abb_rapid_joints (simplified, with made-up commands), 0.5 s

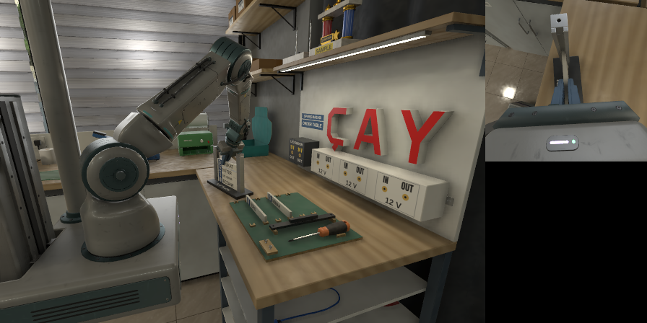R joints -21 49 40 93 3 29 113, 388 532 1008, -20 53 -82, 94 34 -1, 7. Torso joints 606. Base. Camera 193 -513 1285, 25 93 -25, 96 -27 -2
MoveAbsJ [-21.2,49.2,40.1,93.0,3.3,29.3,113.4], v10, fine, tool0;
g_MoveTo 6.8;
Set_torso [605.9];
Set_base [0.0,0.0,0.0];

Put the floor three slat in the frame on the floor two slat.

MoveAbsJ [-21.4,49.6,39.9,93.1,3.3,28.6,113.1], v10, fine, tool0;
g_MoveTo 0.0;
Set_base [0.2,0.0,0.0];
